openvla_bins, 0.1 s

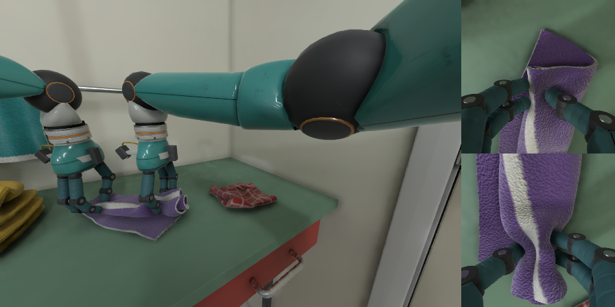R -158 110 361, 0 96 29, 6 -29 96, 27, tips 0 -23 145, 12 21 147, -12 21 147. L -305 112 360, 2 93 37, 8 -37 92, 16, tips 0 16 146, 12 -17 146, -12 -15 147. Base. Head -14 14. Camera 1088, 0 -97 -24

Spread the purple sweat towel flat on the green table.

128 128 128 128 128 128 52 128 128 128 128 128 128 128 128 128 128 128 129 129 128 128 12 128 126 128 128 129 128 128 129 128 128 128 128 128 128
